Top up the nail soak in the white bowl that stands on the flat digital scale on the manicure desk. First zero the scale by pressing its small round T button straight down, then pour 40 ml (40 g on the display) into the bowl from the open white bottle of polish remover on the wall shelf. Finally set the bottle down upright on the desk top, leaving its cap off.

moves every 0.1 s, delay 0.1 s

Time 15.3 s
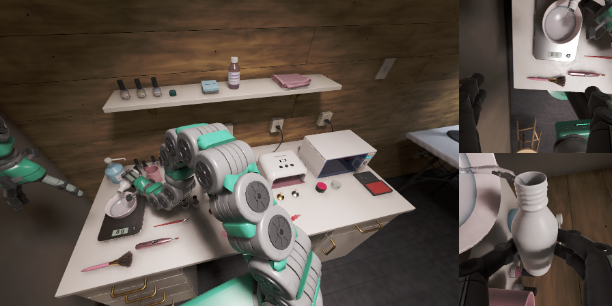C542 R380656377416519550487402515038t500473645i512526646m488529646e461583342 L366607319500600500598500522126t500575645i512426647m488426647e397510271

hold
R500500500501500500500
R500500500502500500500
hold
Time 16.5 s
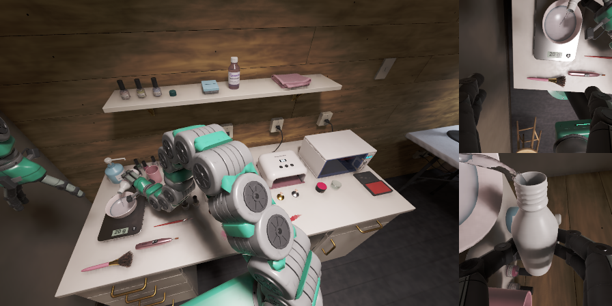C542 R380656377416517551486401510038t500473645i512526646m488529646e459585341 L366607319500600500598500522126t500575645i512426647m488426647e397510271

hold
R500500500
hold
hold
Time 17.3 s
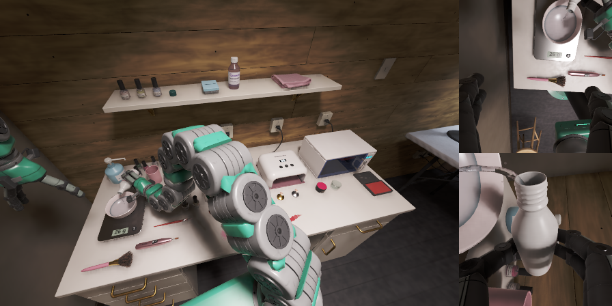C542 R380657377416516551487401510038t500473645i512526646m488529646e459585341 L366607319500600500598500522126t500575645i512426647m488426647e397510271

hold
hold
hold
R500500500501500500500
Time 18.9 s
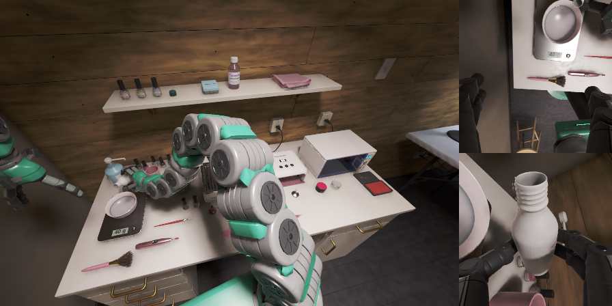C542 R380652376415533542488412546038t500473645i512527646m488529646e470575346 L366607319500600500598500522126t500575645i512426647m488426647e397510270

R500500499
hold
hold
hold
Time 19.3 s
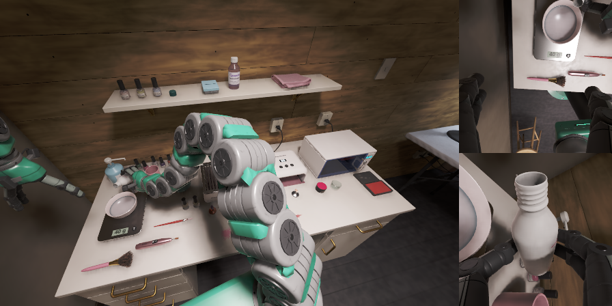C542 R380652375415533541489413547038t500473645i512527646m488529646e471575347 L366607319500600500598500522126t500575645i512426647m488426647e397510271

R505500498496500501500
R510500496492502502500
R516500495487504502500
R520500492483504503500
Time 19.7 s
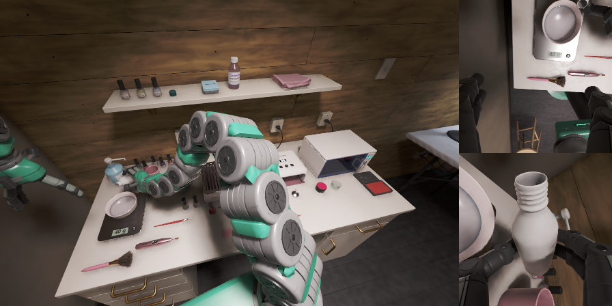C542 R383652374416536540492418556038t500473645i512527646m488529646e477574348 L366607319500600500598500522126t500575645i512426647m488426647e397510270

R523500492481504504500e539504512
R523500492481505504500e540506512
R522500492481505504500
R522500491481504503500
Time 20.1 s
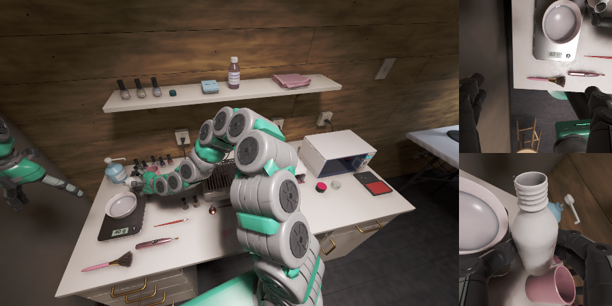C542 R392653371416540537500433574038t500473645i512527646m488529646e488576352 L366607319500600500598500522126t500575645i512426647m488426647e397510270

R522501492481504504500
R520502493481505504500
R517504494481505504500e527507506
R514505495481504504500e519503505
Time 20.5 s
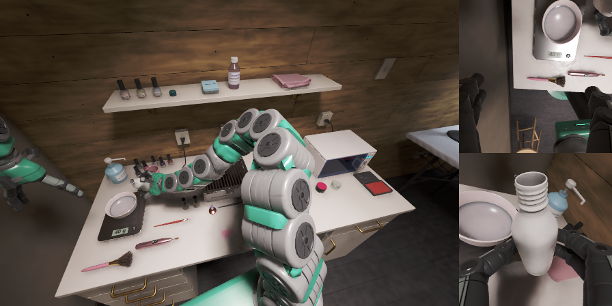C542 R400653367416545531509456589038t500473645i512527646m488529646e503579355 L366607319500600500598500522126t500575645i512426647m488426647e397510270

R513507495481504503500e516503505
R513508495480505503500e515504505
R512508495481505504500e515506505
R512509496482504504500e515509506
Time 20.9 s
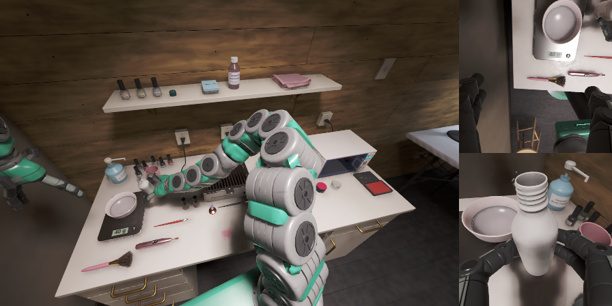C542 R406656365415547524518482597038t500473645i512527646m488529646e511581356 L366607319500600500598500522126t500575645i512426647m488426647e397510270

R509516496486503502500e510514506
R506522498491502501500e503518507
R503523499e495516506
R501520500499500500500e490510505
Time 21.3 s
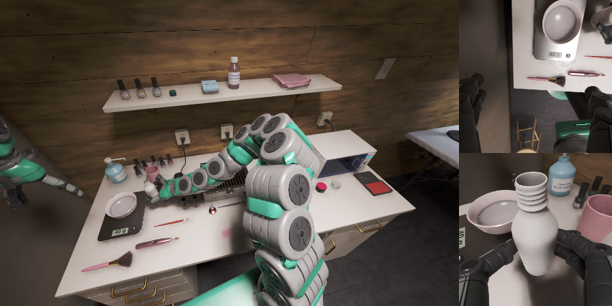C542 R409664363414548519522500598038t500473645i512527646m488529646e514588360 L366607319500600500598500522126t500575645i512426647m488426647e397510270

R500516499e488505504
R500511500e490502503
hold
R500501500
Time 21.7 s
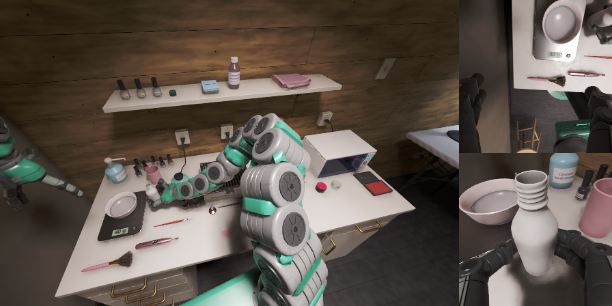C542 R409669363414548519522500598038t500473645i512527646m488529646e511589361 L366607319500600500598500522126t500575645i512426647m488426647e397510271

hold
hold
Rt500507498i500495499m500495499
Rt500499500i500499500m500499500
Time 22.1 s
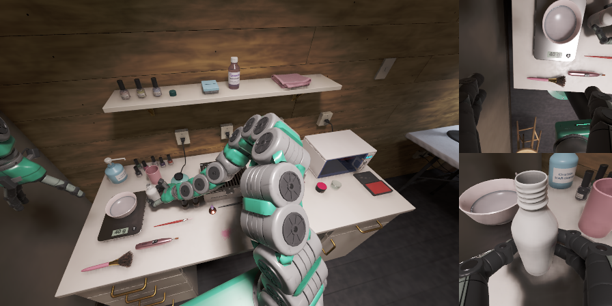C542 R409669363414548519522500598038t500473645i512527646m488529646e511589361 L366607319500600500598500522126t500575645i512426647m488426647e397510271

Ri500501500m500501500
Rt500499500i500502500m500502500
R500501500500500500500t500499500i500502500m500502500
Rt500498500i500503500m500503500
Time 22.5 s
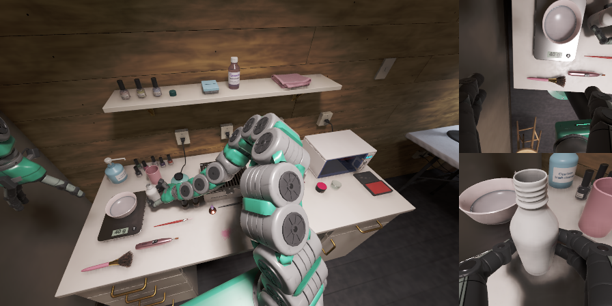C542 R409669363415548519522500598043t500470646i512529647m488531646e511590361 L366607319500600500598500522126t500575645i512426647m488426647e397510271

R500500500t500491500i500508500m500508500
Rm500507500
Rt500494500m500504500
Rt500498500m500500501
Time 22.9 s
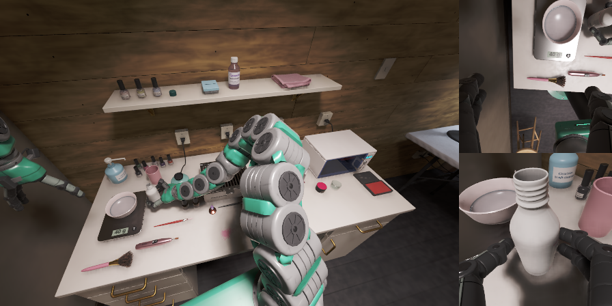C542 R409669363414548519522500598057t500463646i512535647m488538646e511590361 L366607319500600500598500522126t500575645i512426647m488426647e397510271

R500495500t500495500i500505500m500503500
R501488499t500494500i500507500m500505500
R503477499i500505500
R504468499500500499500t500494500i500507500m500507500
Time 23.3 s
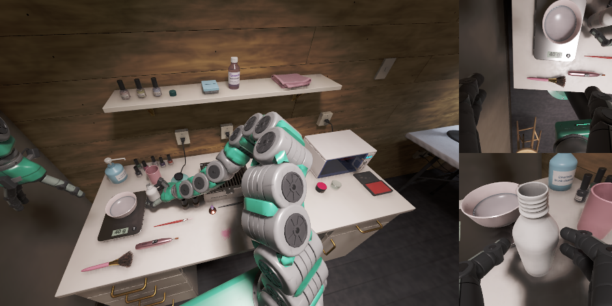C542 R409666363415548519522500598066t500457646i512541647m488541647e511587360 L366607319500600500598500522126t500575645i512426647m488426647e397510271

R504458500499500497500t500496500i500504500m500504500
R503450500499500495500t500493500i500508500m500507500
R504447499498500492500t500496500i500504500m500504500
R503444500498500491500t500493500i500507500m500508500
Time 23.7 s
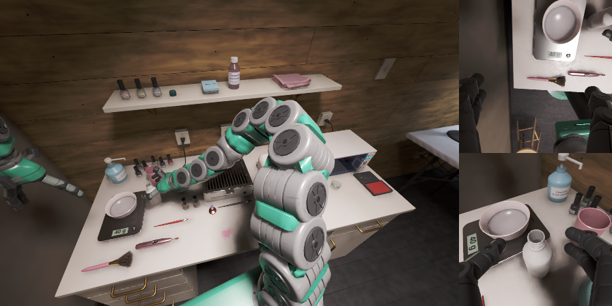C542 R411648363417553519523500597079t500451646i512548647m488548647e513570354 L366607319500600500598500522126t500575645i512426647m488426647e397510271

R502449500498500492500t500496500i500504500m500504500
R501460500498500494500t500494500i500506500m500506500
R501475500499500496500
R501489499
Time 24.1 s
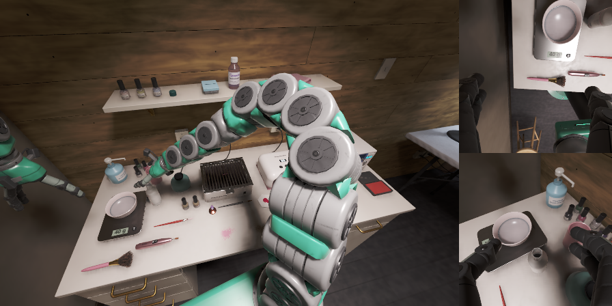C542 R413628362424562518523500597093t500444646i512554647m488555647e513544341 L366607319500600500598500522126t500575645i512426647m488426647e397510271

hold
hold
hold
hold
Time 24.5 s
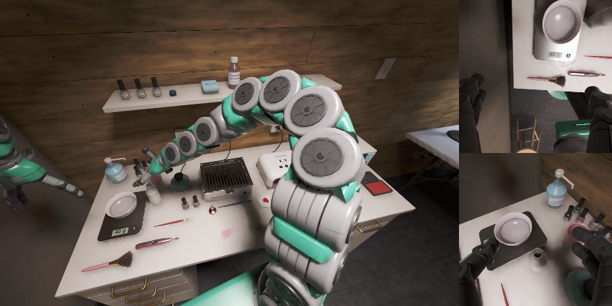C542 R413628362424563518522500597095t500443646i512555647m488555647e512543341 L366607319500600500598500522126t500575645i512426647m488426647e397510271

hold
hold
hold
hold
